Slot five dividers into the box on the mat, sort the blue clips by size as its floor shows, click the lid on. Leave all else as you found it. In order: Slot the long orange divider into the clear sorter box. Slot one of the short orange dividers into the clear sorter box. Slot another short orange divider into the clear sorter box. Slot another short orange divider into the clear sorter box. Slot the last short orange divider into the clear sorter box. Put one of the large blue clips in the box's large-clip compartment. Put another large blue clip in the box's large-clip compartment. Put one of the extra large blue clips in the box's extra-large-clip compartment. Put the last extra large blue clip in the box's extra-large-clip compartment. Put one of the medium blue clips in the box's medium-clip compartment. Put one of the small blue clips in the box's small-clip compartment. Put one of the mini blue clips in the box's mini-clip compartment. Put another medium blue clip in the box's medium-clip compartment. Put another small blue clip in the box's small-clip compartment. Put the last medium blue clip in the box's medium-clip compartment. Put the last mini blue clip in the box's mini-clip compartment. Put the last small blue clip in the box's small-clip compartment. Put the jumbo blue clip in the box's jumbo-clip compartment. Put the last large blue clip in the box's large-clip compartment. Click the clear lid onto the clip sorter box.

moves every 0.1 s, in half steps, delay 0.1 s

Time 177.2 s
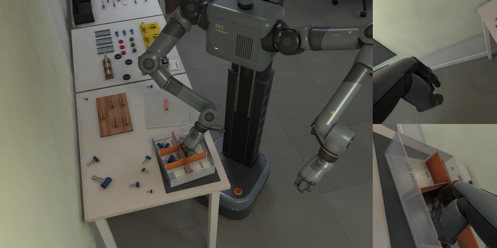C548 R499844516483597517438503421007t516529607i525560609m506544566r487542558e456753569 L603782428500600500574500568015t517469623i525437625m506437625r487459567e656683507

Rt500496500
Rt500496500
R502492501
R501478503t500497500
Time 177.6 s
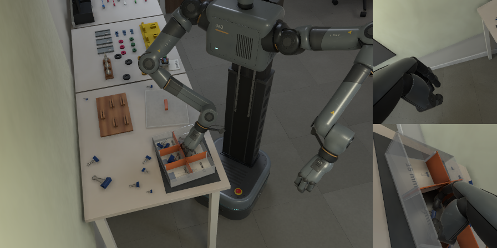C548 R499844516483597517438503421011t516526607i525563609m506544566r487542558e456753569 L603782428500600500574500568015t517469623i525437625m506437625r487459567e656683507

R499460502
R497446501e482476496
R498436499e478468495
R497430497t499500500i500501500m500500501r500500501e478468499
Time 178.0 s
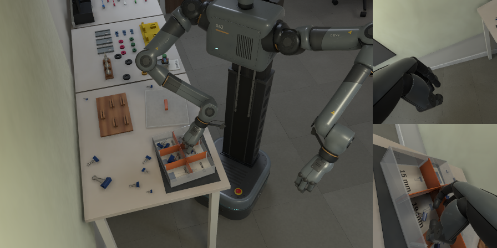C548 R499835516483597517438503421013t517524607i525563609m506544566r487542558e453750569 L604782429500600500573500568015t517469623i525437625m506437625r487459567e656683507

R483440479500494500500t500503500m500500505r500499504e477464498
R459460451499484502500t501504500i500501500m500500506r500498506e475456497
R438478428497478501500t501503500i500501500m500500506r500499506e475452497
R428492417496474500500m500500505r500500504e478454499
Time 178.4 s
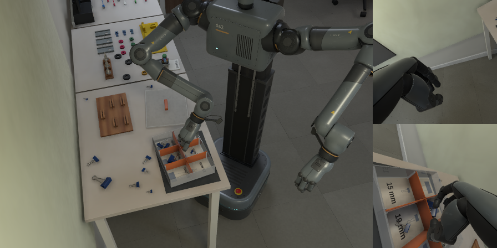C548 R492823506481597514446502416010t517527607i526564609m506544571r487540564e446739568 L604782429500600500574500568015t517469623i525437625m506437625r487459567e656683507

R423498413496472500500r500500503e483462499
R424500411496472500500e489468495
R424500411496474500500e493472492
R425500413496472498500e498480490
